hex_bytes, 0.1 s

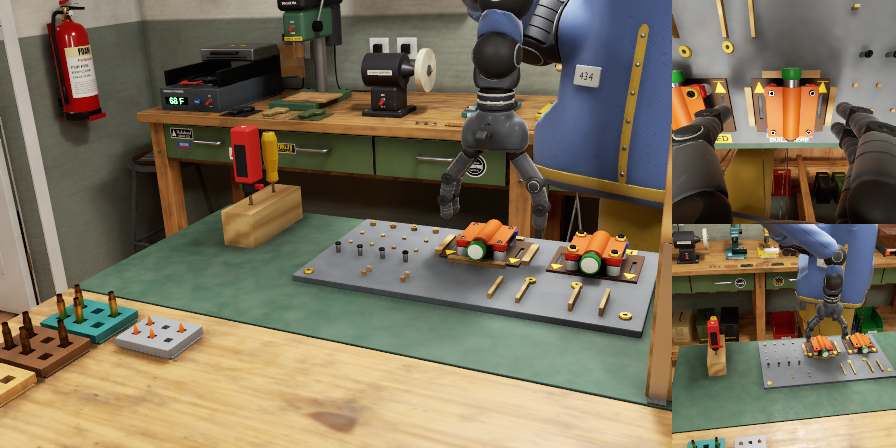R 246 421 1195, -1 100 0, -85 -1 52, 138, tips 0 -81 177, 15 79 179, -15 79 179. Camera 515, -2 34 94, 100 6 0

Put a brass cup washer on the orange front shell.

8927228008027F495731A8008127FD8007C87FE8007BB7FE
